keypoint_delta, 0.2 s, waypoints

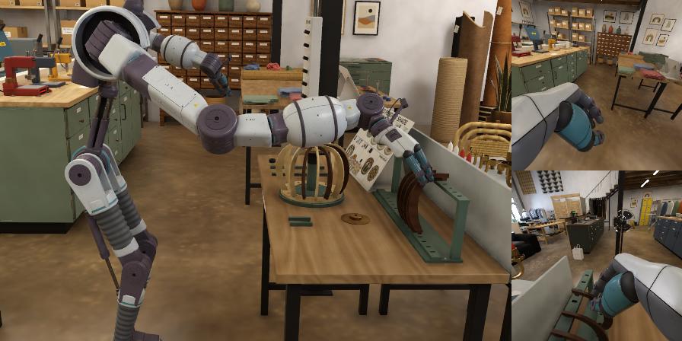R 479 417 1364, 58 81 -9, -2 -9 -100, 0, tips 21 45 154, 29 66 154, 7 65 153. L -139 377 2634, 50 79 35, 51 5 -86, 14, tips 22 -41 153, 34 -75 155, 9 -75 154. Base. Camera 1437, 1 29 96, 100 -2 0

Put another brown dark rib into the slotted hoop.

R434476502499501498499502507t500509498i500494497m500496498 L499500500498499504503499496t500500500i499500500m500501500 B500499500
